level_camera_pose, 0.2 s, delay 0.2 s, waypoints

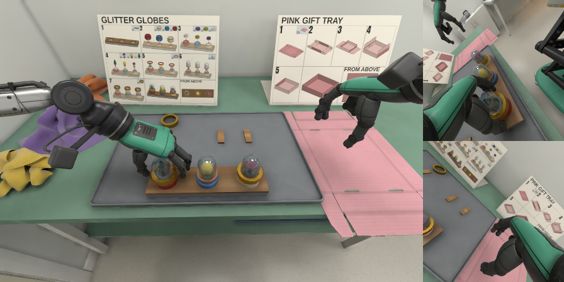R 260 253 274, 0 100 0, -19 0 98, 69, tips 15 5 124, 24 89 125, 6 89 126, -10 40 66, -22 40 59. L -110 352 228, 0 100 0, -100 0 -3, 70, tips 15 -4 125, 24 -89 125, 6 -89 126, -10 -40 66, -21 -39 59. Base. Head 0 35. Camera 418, 0 73 68, 100 0 0
R565563318500600500481500598069t500500500i500500500m500500500r500500500l500500500 L472588307500600500400500497070t500500500i500500500m500500500r500500500l500500500 B500500500 E500500

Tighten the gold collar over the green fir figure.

R565563319500600500481500598070i500501500m500501500r500499500 L473588307500600500424500435070i500499500m500499500l499500499 E499500
